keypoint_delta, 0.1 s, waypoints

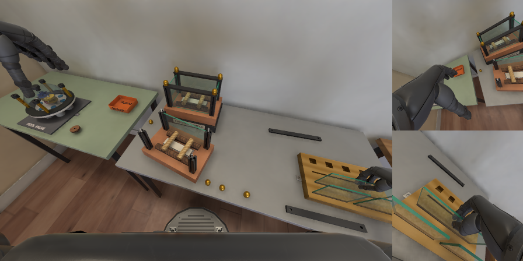R 640 543 163, 0 100 0, 19 0 98, 0, tips 16 37 124, 21 53 126, 5 52 124, -13 49 122, -28 49 109. L -358 176 302, 0 100 0, 0 0 -100, 96, tips 15 12 123, 21 -106 124, 4 -106 125, -13 -107 122, -28 -104 102. Base. Head 0 51. Camera 649, 0 78 62, 100 0 0

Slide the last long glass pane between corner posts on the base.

R500480500499500496501500504t502520492i499488495m500497498r501495497l500501500 L500500500499500500499500500 B500500500 E500500
